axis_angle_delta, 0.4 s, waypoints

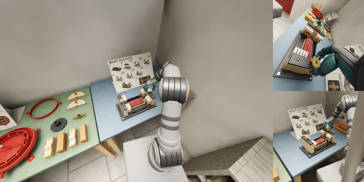R 466 -72 142, 0 -1 -100, 21 98 -1, 39, tips 13 14 104, 20 65 106, 5 65 106. Base. Camera 17 140 658, 66 -16 -74, -23 -97 0

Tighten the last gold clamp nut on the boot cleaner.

position: -0.1 -0.1 -0.1; rotation: 0.01 0.01 1.00 60.8; gripper: 2.6; thumb: 0.0 0.6 0.0; index: 0.0 -0.7 -0.1; middle: 0.0 -0.7 -0.1
base: 0.0 0.0 0.0
